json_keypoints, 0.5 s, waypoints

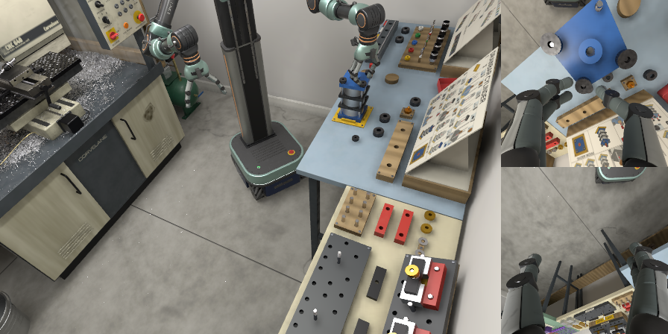R 438 -362 1097, 12 2 -99, 0 100 2, 126, tips 0 -75 146, 12 74 147, -12 74 147. L 651 206 1064, 0 0 -100, 2 100 0, 34, tips 0 25 145, 12 -25 146, -12 -26 146. Base. Camera 1538 -546 1866, -65 18 -74, 41 90 -15
{"right": {"points": [423.9, -364.8, 1216.1, 438.1, -435.0, 1095.2, 437.6, -288.9, 1098.7], "thumb": [0.0, -74.9, 145.6], "index": [11.5, 73.6, 146.7], "middle": [-11.5, 73.6, 146.7]}, "left": {"points": [651.0, 206.5, 1183.8, 651.4, 233.2, 1063.8, 650.1, 179.6, 1063.8], "thumb": [0.0, 25.5, 145.0], "index": [11.5, -24.6, 146.3], "middle": [-11.5, -25.9, 146.0]}, "base": [0.0, 0.0, 0.000]}

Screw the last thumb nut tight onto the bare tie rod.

{"right": {"points": [424.0, -364.6, 1216.1, 438.2, -434.8, 1095.3, 437.8, -288.8, 1098.6]}, "left": {"points": [651.1, 207.0, 1187.2, 651.4, 233.8, 1067.2, 650.1, 180.1, 1067.2], "thumb": [0.0, 25.6, 145.0], "index": [11.5, -24.8, 146.3], "middle": [-11.5, -26.1, 145.8]}, "base": [0.9, 0.4, -0.008]}
